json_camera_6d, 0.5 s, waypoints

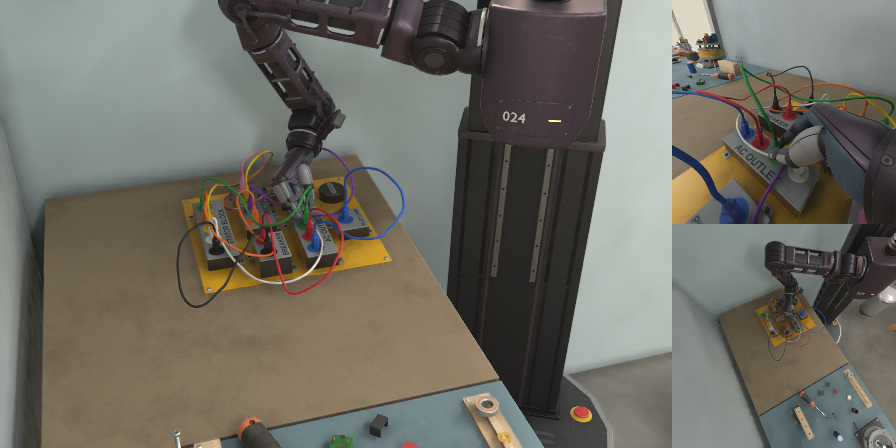R -55 -21 1457, 34 94 -5, -82 27 -51, 0, tips 16 31 105, 13 49 107, 5 38 53, -8 36 47, -18 35 43. Base. Camera 829, -1 -84 -55
{"arm": {"position": [-0.055, -0.021, 1.457], "rotation": [0.461, -0.215, -0.861, -0.820, 0.268, -0.506], "gripper": 0.000, "thumb": [0.016, 0.031, 0.105], "index": [0.013, 0.049, 0.107], "middle": [0.005, 0.038, 0.053], "ring": [-0.008, 0.036, 0.047], "little": [-0.018, 0.035, 0.043]}, "base": [0.000, 0.000, 0.000]}

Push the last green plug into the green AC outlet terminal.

{"arm": {"position": [-0.055, -0.018, 1.459], "rotation": [0.531, -0.249, -0.810, -0.742, 0.324, -0.586], "gripper": 0.000, "thumb": [0.016, 0.060, 0.091], "index": [0.020, 0.017, 0.090], "middle": [0.005, 0.037, 0.053], "ring": [-0.009, 0.036, 0.047], "little": [-0.018, 0.035, 0.043]}, "base": [0.000, 0.000, 0.000]}
